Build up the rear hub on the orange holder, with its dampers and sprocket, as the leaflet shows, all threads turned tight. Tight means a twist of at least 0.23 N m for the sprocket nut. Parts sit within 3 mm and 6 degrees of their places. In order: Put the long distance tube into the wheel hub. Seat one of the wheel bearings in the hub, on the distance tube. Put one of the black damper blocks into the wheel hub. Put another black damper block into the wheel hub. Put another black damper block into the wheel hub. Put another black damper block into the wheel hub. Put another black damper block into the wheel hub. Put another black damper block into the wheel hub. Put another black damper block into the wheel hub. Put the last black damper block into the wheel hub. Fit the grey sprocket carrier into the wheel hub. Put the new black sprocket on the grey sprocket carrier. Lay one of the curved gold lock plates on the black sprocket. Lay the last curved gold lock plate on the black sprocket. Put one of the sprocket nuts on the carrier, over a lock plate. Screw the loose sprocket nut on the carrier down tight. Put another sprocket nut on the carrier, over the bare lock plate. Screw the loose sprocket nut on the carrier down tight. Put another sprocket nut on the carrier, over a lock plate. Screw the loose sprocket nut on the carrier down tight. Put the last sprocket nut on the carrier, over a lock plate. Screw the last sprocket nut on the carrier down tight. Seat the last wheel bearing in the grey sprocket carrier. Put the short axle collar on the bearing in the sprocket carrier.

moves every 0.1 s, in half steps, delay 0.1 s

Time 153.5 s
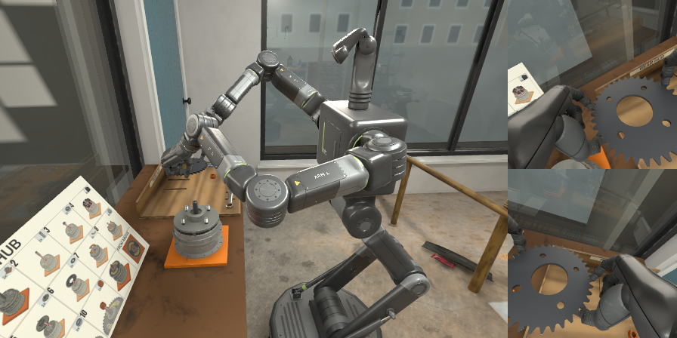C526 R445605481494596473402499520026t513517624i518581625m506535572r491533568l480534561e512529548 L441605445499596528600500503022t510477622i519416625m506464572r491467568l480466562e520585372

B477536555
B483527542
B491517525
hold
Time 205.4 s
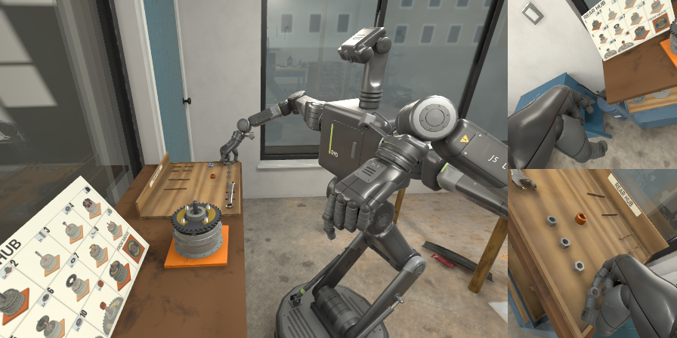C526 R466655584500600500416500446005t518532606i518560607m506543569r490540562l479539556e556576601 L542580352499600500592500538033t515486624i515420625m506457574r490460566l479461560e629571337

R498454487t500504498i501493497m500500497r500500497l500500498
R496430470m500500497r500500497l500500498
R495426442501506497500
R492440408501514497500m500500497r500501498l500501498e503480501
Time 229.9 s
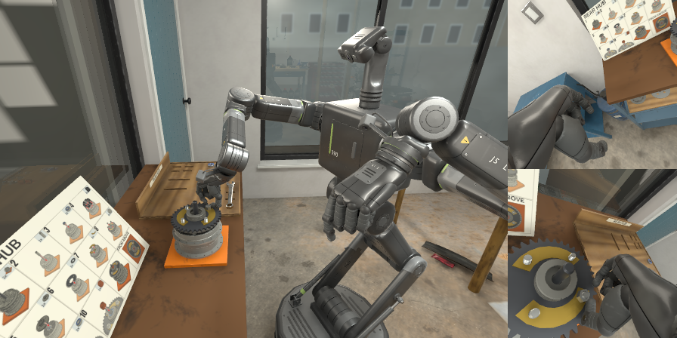C526 R462626440501600500425500566011t513529606i518565607m506543574r490540566l478539559e487556498 L542581352500600501592500538033t515486624i515420625m506457574r490460566l479461560e629571337

R497498459t508500500
R511500463
R527502482t505501499e507496483
R536500509t501500500e501492502
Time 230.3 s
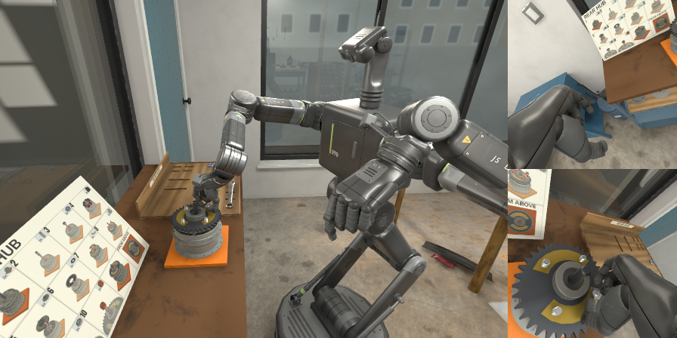C526 R463626433500600500425500566012t518529606i517567608m506543574r490540566l478539559e488557493 L542581351500600501592500538033t515486624i515420625m506457574r490460566l479461560e629571337

R538496526t499500500i500498500e496492515
R529496535i500495499e493494526
R515496530i500494499e496490522
R504498521e497494513
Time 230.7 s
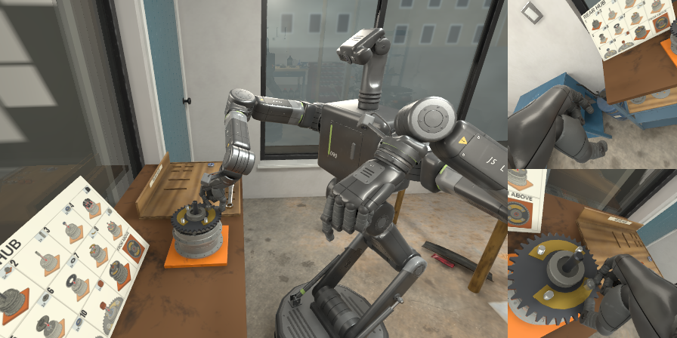C526 R468625438500600499425500566012t518528606i517566608m506543574r490540566l478539559e487555497 L542580352499600501592500538033t515486624i515420625m506457574r490460566l479461560e629571337

Ri500499500
Ri500501500
hold
hold
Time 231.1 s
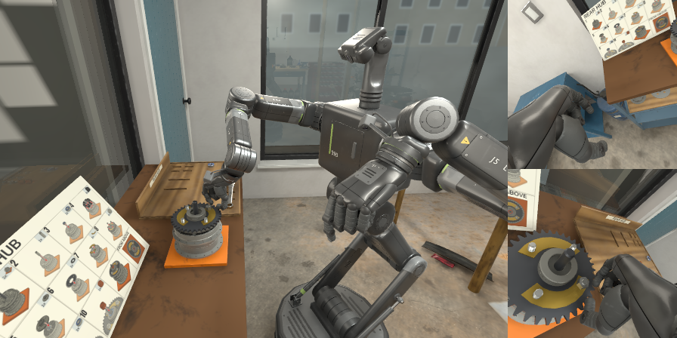C526 R468626439500600500425500566011t518529606i518565608m506543574r490540566l478539559e487555498 L542581352500600501592500538033t515486624i515420625m506457574r490460566l479461560e629571337

R479498511
R461498515
R457500504
R467500483
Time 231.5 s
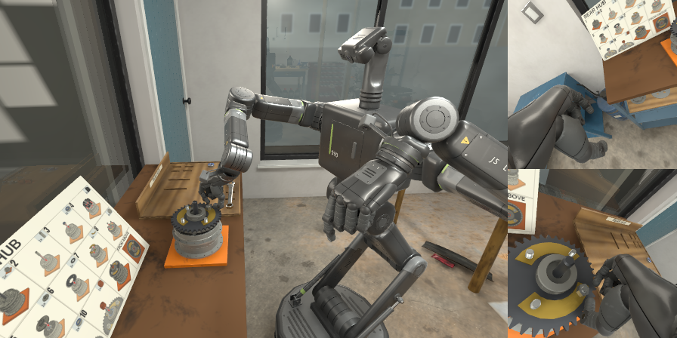C526 R464626441500600500425500566011t517528606i518565608m506543574r490540566l478539559e487556499 L542581352500600501592500538033t515486624i515420625m506457574r490460566l479461560e629571337

R481498467
R494498461
R512500471t506502498
R531500487t502501499
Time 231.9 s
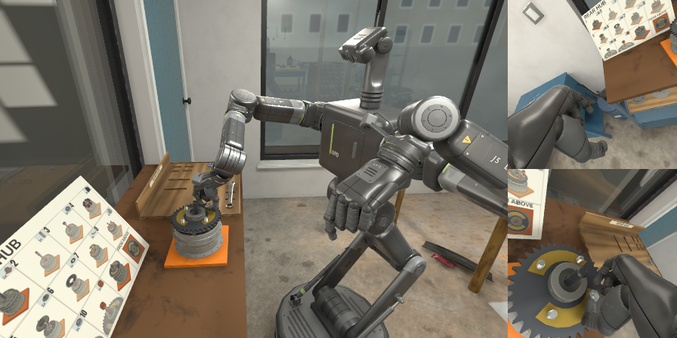C526 R462625434500600500425500566011t517528606i518565608m506543574r490540566l478539559e488557493 L542581352499600501592500538033t515486624i515420625m506457574r490460566l479461560e629571337

R538498508t499500500
R537496524e498486514
R527498531i500496499e496488522
R517498529i500494498
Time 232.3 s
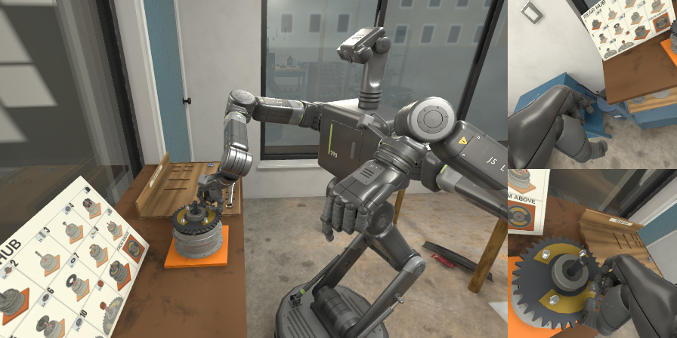C526 R467626436500600499425500566012t517529606i517568608m506543574r490540566l478539559e488555496 L542581352500600501592500538033t515486624i515420625m506457574r490460566l479461560e629571337

R504498521i500498499
R499498512
Ri500501500
hold
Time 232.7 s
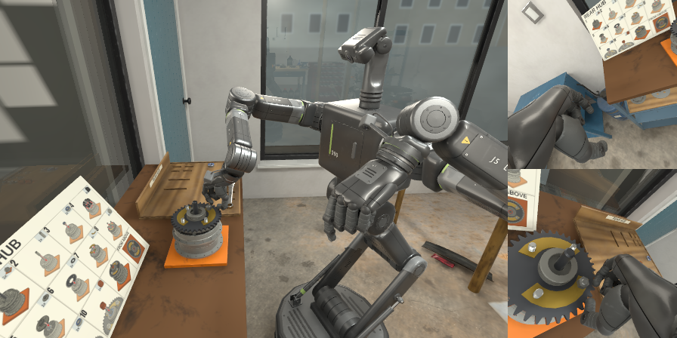C526 R469626439500600499425500566011t517529606i518565607m506543574r490540566l478539559e487555498 L542581352500600501592500538033t515486624i515420625m506457574r490460566l479461560e629571337

hold
R492496502500488500500t500497500i499503500
R482494500502476499500
R479494495502478499500
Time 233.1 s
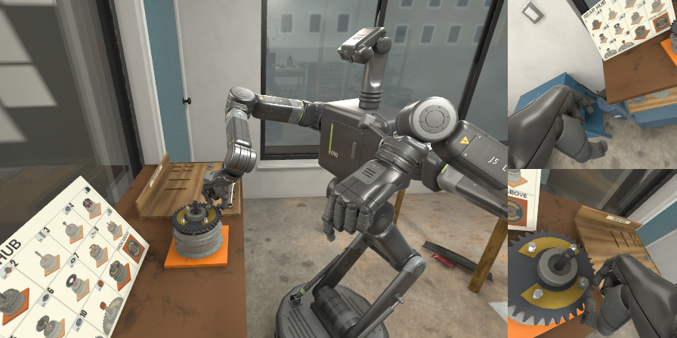C526 R467625439500600500422500562014t517527606i517567607m506543574r490540566l478539559e487555499 L542581352500600501592500538033t515486624i515420625m506457574r490460566l479461560e629571337

R483496488500488500500
R490498489
R497498495
hold
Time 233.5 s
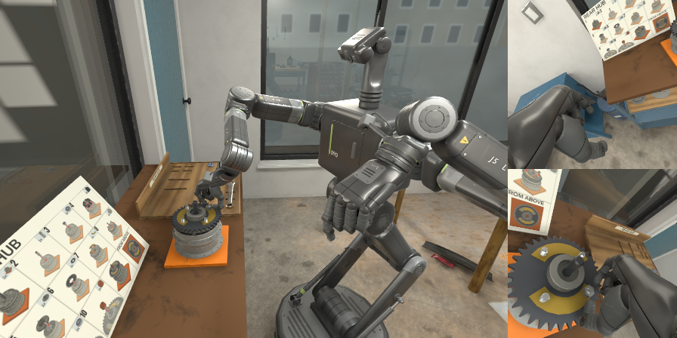C526 R464625437500600500417500556016t517526606i517568607m506543574r490540566l478539559e487555499 L542581352500600501592500538033t515486624i515420625m506457574r490460566l479461560e629571337

hold
hold
R500500500t501505500i501495500
R499502498
R499502498t500504500i500495500
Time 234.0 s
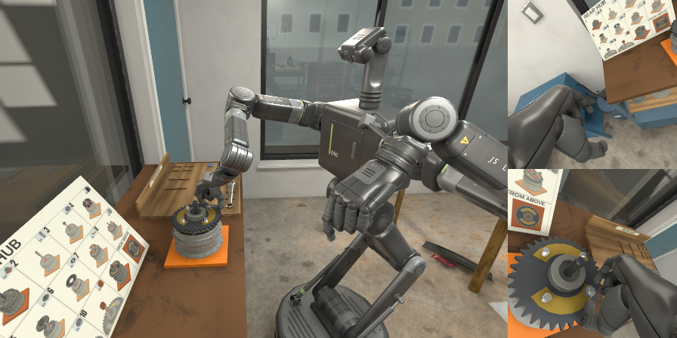C526 R464625437500600500417500556012t517528606i518566607m506543574r490540566l478539559e487555498 L542581352500600501592500538033t515486624i515420625m506457574r490460566l479461560e629571337

R500502500i500495500
Rt500501500
Rt500502500i500498500
R502500504t500503500i500501500
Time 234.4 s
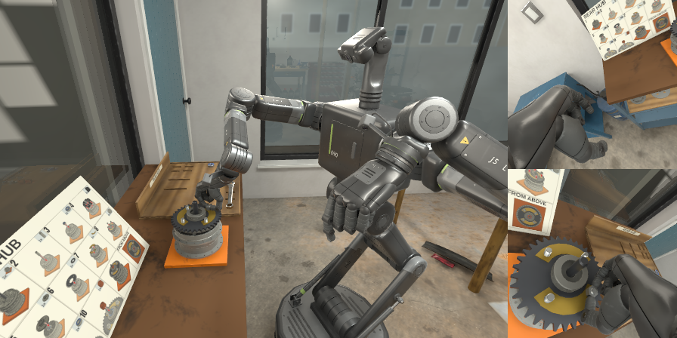C526 R464626436500600500417500556006t517532606i518562608m506543574r490540566l478539559e487556498 L542581352500600501592500538033t515486624i515420625m506457574r490460566l479461560e629571337

R502500504500502500500t500501500i500499500
R502500504500512500500t501509496i502489495m500500498r500500499l500500499
R501500502500522500500t502519489i504480488m500500497r500500497l501500497
R503500501500528500500t504526482i506475481m500500497
R503498501500530500500m500500497r500500497l501501497
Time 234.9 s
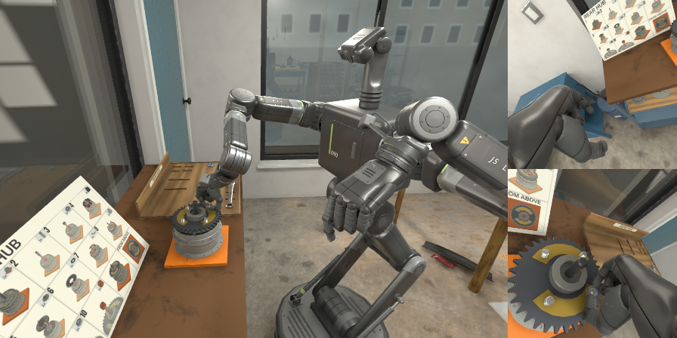C526 R464626436500600500423500564004t517533606i518561608m506543572r490540564l479539557e488557495 L542581352500600501592500538033t515486624i515420625m506457574r490460566l479461560e629571337

R504498503500530500500t504527482i506474481m500500497r500500497e506506477
R502498504500530500500m500500497r500500497l500500498
R502500504500530500500i506473480m500500497r500500497l500500498
R502500504500530500500
